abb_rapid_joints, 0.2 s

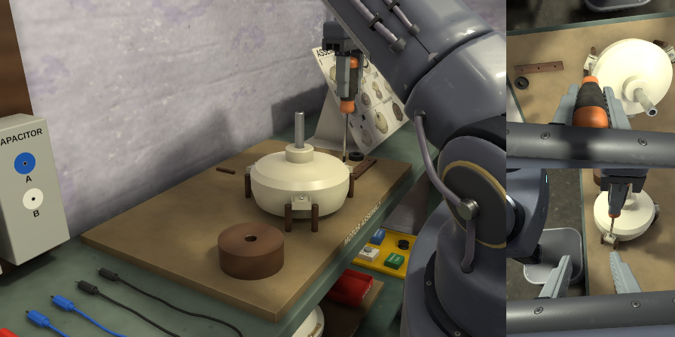R joints 72 9 37 97 15 90 -127, 330 -342 277, 1 70 -71, 100 0 1, 46. L joints -35 63 42 64 -45 86 -114, 382 -209 231, 0 0 -100, 19 98 0, 29. Torso joints 542. Base. Camera 60 577 405, 53 -77 -37, -83 -56 -3
T_ROB_R: MoveAbsJ [71.7,9.2,36.6,97.1,14.7,89.6,-127.0], vmax, fine, tool0;
T_ROB_R: g_MoveTo 46.4;
T_ROB_L: MoveAbsJ [-34.6,62.7,41.9,64.2,-45.4,86.2,-114.4], vmax, fine, tool0;
T_ROB_L: g_MoveTo 28.9;
Set_torso [541.6];
Set_base [0.0,0.0,0.0];

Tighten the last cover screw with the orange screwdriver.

T_ROB_R: MoveAbsJ [71.7,9.1,36.6,97.1,14.7,89.7,-127.0], vmax, fine, tool0;
T_ROB_L: MoveAbsJ [-34.8,62.0,41.4,64.1,-44.6,86.1,-108.6], vmax, fine, tool0;
T_ROB_L: g_MoveTo 0.4;
Set_base [0.1,0.0,0.0];
